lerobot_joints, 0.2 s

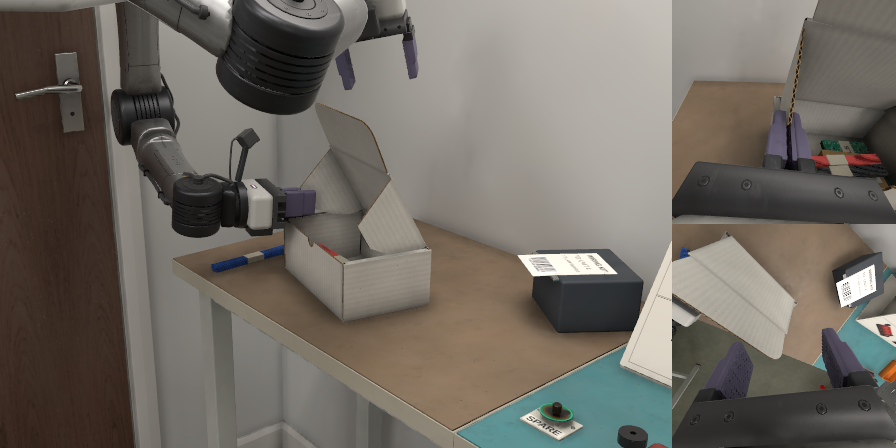R joints 61 17 -70 114 55 -101 -2, 440 14 328, 21 13 -97, 98 -7 20, 76. L joints -9 15 -57 98 -86 -86 97, 322 121 110, 87 48 -7, 48 -88 -2, 2. Torso joints 492. Base. Camera 497 -1054 480, -10 94 -32, 99 11 0
{"right_j1.pos": 60.5, "right_j2.pos": 17.4, "right_j3.pos": -70.4, "right_j4.pos": 114.2, "right_j5.pos": 55.3, "right_j6.pos": -101.4, "right_j7.pos": -1.7, "right_grip.pos": 81, "left_j1.pos": -8.7, "left_j2.pos": 14.8, "left_j3.pos": -56.5, "left_j4.pos": 98.5, "left_j5.pos": -85.6, "left_j6.pos": -86.1, "left_j7.pos": 97.4, "left_grip.pos": 2, "t1.pos": 491.6, "forward.pos": 0.0, "left.pos": 0.0, "turn_left.pos": 0.0}

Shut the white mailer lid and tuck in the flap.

{"right_j1.pos": 62.3, "right_j2.pos": 15.4, "right_j3.pos": -72.3, "right_j4.pos": 110.0, "right_j5.pos": 58.4, "right_j6.pos": -100.6, "right_j7.pos": -11.3, "right_grip.pos": 81, "left_j1.pos": -8.7, "left_j2.pos": 14.9, "left_j3.pos": -56.6, "left_j4.pos": 98.5, "left_j5.pos": -85.6, "left_j6.pos": -86.0, "left_j7.pos": 97.8, "left_grip.pos": 0, "t1.pos": 491.6, "forward.pos": 0.0, "left.pos": 0.0, "turn_left.pos": 0.0}
